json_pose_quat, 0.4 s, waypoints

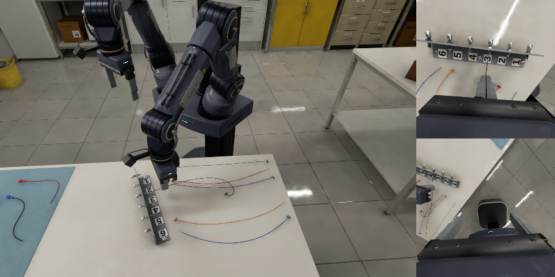R 439 72 255, 0 0 -100, 0 -100 0, 110. L 516 321 54, 7 -3 -100, -39 -92 0, 0. Camera 767 721 634, -57 -50 -66, -66 75 0
{"right": {"position": [0.439, 0.072, 0.255], "rotation": [0.001, 1.000, 0.001, -0.001], "gripper": 0.110}, "left": {"position": [0.516, 0.321, 0.054], "rotation": [0.010, 0.979, -0.201, 0.037], "gripper": 0.000}}

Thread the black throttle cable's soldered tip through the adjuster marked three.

{"right": {"position": [0.440, 0.072, 0.255], "rotation": [0.000, 1.000, 0.001, 0.000]}, "left": {"position": [0.515, 0.321, 0.054], "gripper": 0.004}}
